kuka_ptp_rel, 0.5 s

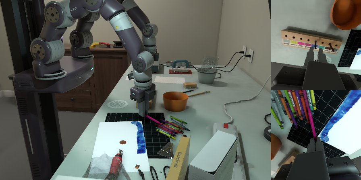R joints 9 31 27 91 16 33 16, 460 -220 50, 0 16 -99, -64 -76 -12, 7. L joints -20 27 20 88 0 45 20, 462 43 132, 0 0 -100, 0 -100 0, 16. Torso joints 624. Base. Camera 539 -1031 442, -13 93 -34, 99 13 -1

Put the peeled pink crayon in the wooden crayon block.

R: PTP_REL {A1 0.98, A2 -2.38, A3 3.22, A4 0.28, A5 8.59, A6 1.75, A7 -27.07}
R: GRIP(6.0)
